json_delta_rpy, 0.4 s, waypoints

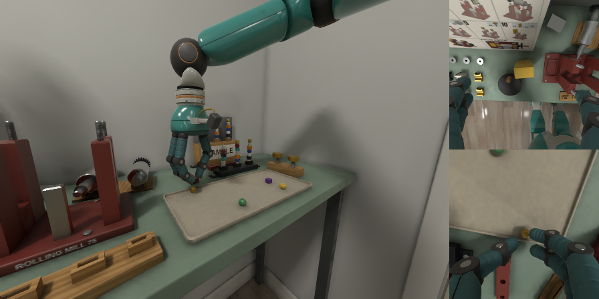R 476 -176 829, 0 0 -100, -26 96 0, 13, tips 0 -16 146, 12 14 147, -12 15 146. L 509 225 1079, 0 0 -100, 0 -100 0, 126, tips 0 75 145, 12 -74 147, -12 -74 147. Base. Head -34 10. Camera 170 -52 944, 81 -55 -18, -56 -83 0

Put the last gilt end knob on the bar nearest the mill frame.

{"right": {"position": {"x": 0.0, "y": 1.1, "z": -30.4}, "rotation": {"roll": 0.0, "pitch": 0.0, "yaw": 3.5}, "grip": 0.11, "thumb": {"thumb_x": 0.0, "thumb_y": -0.5, "thumb_z": 0.2}, "index": {"index_x": 0.0, "index_y": 0.2, "index_z": 0.0}, "middle": {"middle_x": 0.0, "middle_y": 0.3, "middle_z": 0.7}}}
